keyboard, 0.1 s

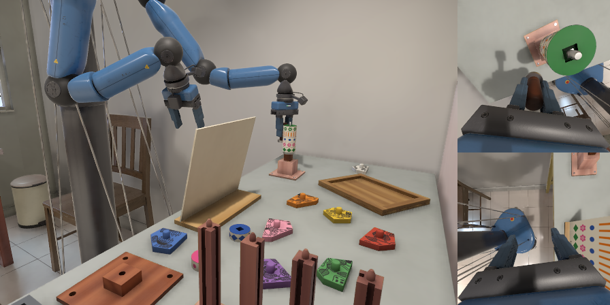R -121 134 890, 17 91 39, 92 0 -39, 69. L 214 203 1118, 0 100 0, -91 0 -40, 28. Base. Camera 346, 0 24 97, 100 0 0

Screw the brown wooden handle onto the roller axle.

L> x28 B 1 0 0.0
